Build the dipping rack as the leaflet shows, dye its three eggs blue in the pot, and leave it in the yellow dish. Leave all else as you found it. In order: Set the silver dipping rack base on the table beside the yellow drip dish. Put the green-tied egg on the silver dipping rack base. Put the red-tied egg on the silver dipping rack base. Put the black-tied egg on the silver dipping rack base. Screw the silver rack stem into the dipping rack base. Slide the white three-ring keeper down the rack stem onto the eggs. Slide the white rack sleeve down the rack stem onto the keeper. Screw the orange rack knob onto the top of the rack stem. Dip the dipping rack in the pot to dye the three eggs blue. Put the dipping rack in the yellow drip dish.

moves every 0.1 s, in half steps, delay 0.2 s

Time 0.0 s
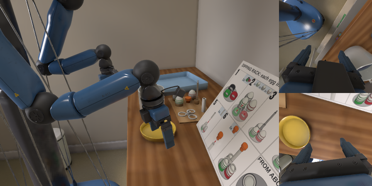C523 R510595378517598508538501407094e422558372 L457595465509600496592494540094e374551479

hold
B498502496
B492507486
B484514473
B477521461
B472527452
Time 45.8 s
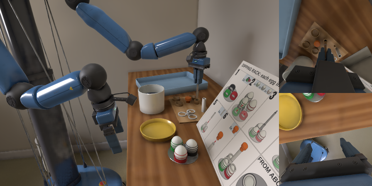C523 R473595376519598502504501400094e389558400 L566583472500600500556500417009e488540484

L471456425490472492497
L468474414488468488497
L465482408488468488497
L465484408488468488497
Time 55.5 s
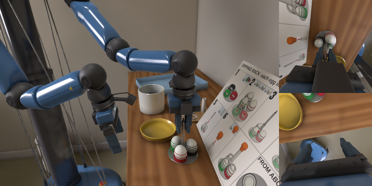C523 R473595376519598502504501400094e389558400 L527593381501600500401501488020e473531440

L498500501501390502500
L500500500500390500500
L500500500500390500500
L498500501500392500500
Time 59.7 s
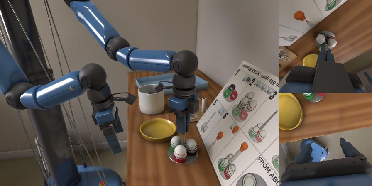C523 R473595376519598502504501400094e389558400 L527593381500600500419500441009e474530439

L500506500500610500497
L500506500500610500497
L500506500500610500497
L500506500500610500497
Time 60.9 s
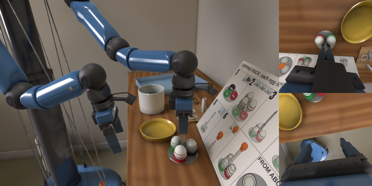C523 R473595376519598502504501400094e389558400 L527593381500600500526500597009e474531440

hold
hold
hold
hold
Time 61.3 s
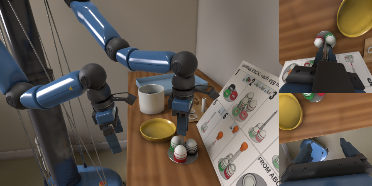C523 R473595376519598502504501400094e389558400 L527594381500600500540500591020e473531440

hold
hold
hold
hold
L500498500500454500500
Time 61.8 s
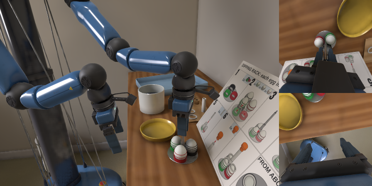C523 R473595376519598502504501400094e389558400 L527594381500600500540500592020e473531440

L500496500500408500500
L499496503500392500500
L499496503500392500500
L500498500500390500500
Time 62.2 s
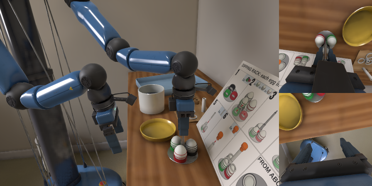C523 R473595376519598502504501400094e389558400 L527594381500600500497500600020e473531440

L500498500500390500500
L500498500500390500500
L500500500500390500500
L500500500500390500500
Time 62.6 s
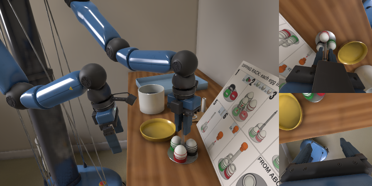C523 R473595376519598502504501400094e389558400 L527593381500600500424500565020e473531440

L498500501500392500500
L498498501500392500500
L498500501500390500500
L500500500500390500500
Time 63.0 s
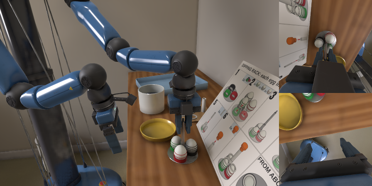C523 R473595376519598502504501400094e389558400 L527593381500600500401500489020e473531440

L500500500500390500500
L500498500500390500500
L500498500500390500500
L500498500500390500500
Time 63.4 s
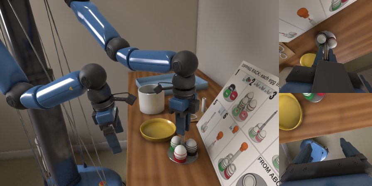C523 R473595376519598502504501400094e389558400 L527593381500600501442500419020e474530440

L498500501500390500500
L498500501500390500500
L500500500500390500500
L500500500500390500500
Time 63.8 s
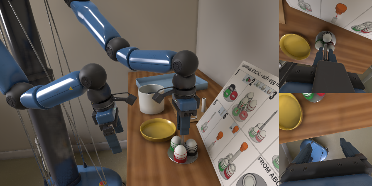C523 R473595376519598502504501400094e389558400 L527593381500600501521501402020e474530440

L500500500500392500500
L500500500500392500500
L500498500499390498500
L498498501499390498500
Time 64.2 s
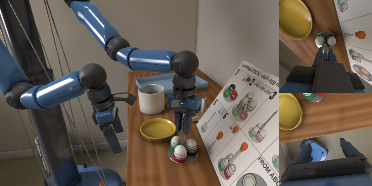C523 R473595376519598502504501400094e389558400 L527593381499600500586501449020e474530440

L498500501500398500486
L500500500500430500500
L500498500500466500500
hold
